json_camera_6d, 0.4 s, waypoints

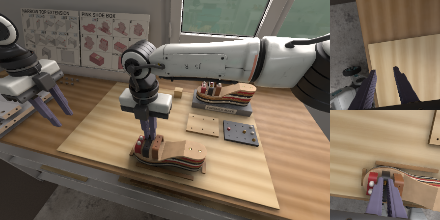R -49 82 463, 0 71 70, 97 17 -18, 10. L -333 23 449, 0 71 70, 24 -68 69, 40. Base. Camera 482, 0 -72 -70
{"right": {"position": [-0.049, 0.082, 0.463], "rotation": [0.247, -0.681, 0.689, 0.969, 0.174, -0.175], "gripper": 0.010}, "left": {"position": [-0.333, 0.023, 0.449], "rotation": [-0.970, -0.170, 0.172, 0.242, -0.679, 0.693], "gripper": 0.040}, "base": [0.000, 0.000, 0.000]}

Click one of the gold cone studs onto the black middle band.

{"right": {"position": [-0.049, 0.087, 0.467], "rotation": [0.245, -0.678, 0.693, 0.969, 0.170, -0.177], "gripper": 0.000}, "left": {"position": [-0.334, 0.023, 0.451], "rotation": [-0.970, -0.169, 0.173, 0.242, -0.678, 0.695], "gripper": 0.040}, "base": [0.000, 0.000, 0.000]}
